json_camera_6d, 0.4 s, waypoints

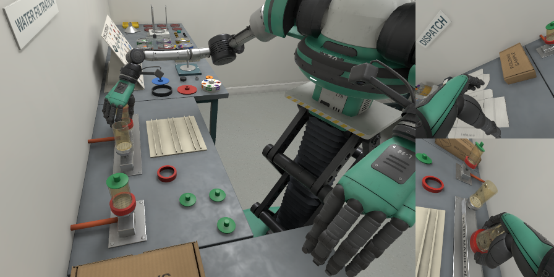R -289 -59 893, -12 79 60, -34 54 -77, 53, tips 14 14 124, 21 81 125, 4 82 125, -12 76 121, -27 78 109. L 180 120 348, -4 80 59, 82 -31 48, 96, tips 15 12 123, 21 -106 124, 4 -106 125, -13 -107 122, -28 -104 102. Camera 585, 3 -80 -60
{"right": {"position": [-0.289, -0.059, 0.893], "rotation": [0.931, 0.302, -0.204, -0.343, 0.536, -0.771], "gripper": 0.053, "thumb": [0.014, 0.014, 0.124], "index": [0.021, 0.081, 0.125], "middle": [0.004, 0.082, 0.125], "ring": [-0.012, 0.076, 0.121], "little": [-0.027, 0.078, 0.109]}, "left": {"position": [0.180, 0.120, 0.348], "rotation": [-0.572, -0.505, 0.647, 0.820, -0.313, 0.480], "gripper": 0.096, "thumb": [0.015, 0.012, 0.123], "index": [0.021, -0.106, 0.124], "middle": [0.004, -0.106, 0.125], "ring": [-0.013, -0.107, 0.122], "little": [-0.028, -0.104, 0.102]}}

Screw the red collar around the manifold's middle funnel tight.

{"right": {"position": [-0.290, -0.057, 0.890], "rotation": [0.416, 0.621, -0.664, -0.905, 0.212, -0.369], "gripper": 0.037, "thumb": [0.017, 0.038, 0.120], "index": [0.021, 0.067, 0.124], "middle": [0.004, 0.071, 0.123], "ring": [-0.012, 0.074, 0.122], "little": [-0.027, 0.076, 0.109]}, "left": {"position": [0.180, 0.120, 0.348], "rotation": [-0.572, -0.505, 0.647, 0.819, -0.313, 0.480], "gripper": 0.096, "thumb": [0.015, 0.012, 0.123], "index": [0.021, -0.106, 0.124], "middle": [0.004, -0.106, 0.125], "ring": [-0.013, -0.107, 0.122], "little": [-0.028, -0.104, 0.102]}}
